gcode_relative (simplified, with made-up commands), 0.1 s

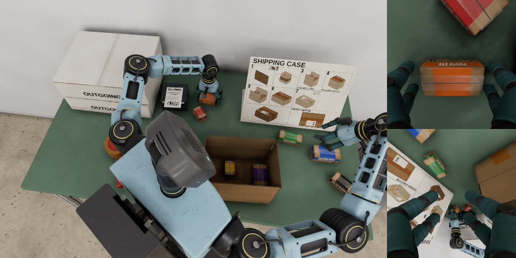R 565 -200 245, -1 53 -85, -100 -1 0, 35, tips 19 -26 131, 19 26 131, -19 25 131, -19 -25 131. L 535 310 26, 0 0 -100, -46 89 0, 101, tips 19 58 131, 19 -58 131, -19 -58 131, -19 58 131. Base. Camera -57 -200 1062, 35 37 -86, 70 -72 -2

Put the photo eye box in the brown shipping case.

T1 G91 G1 X0.0 Y0.0 Z0.0 A0.0 B0.0 C0.0 S34.9
T2 G91 G1 X0.0 Y0.0 Z0.0 A0.0 B0.0 C0.0 S94.8
T2 M100 (thumb) 0.0 -5.0 0.0
T2 M100 (index) 0.0 4.5 0.0
T2 M100 (middle) 0.0 5.0 -0.1
T2 M100 (ring) 0.0 -4.7 -0.1
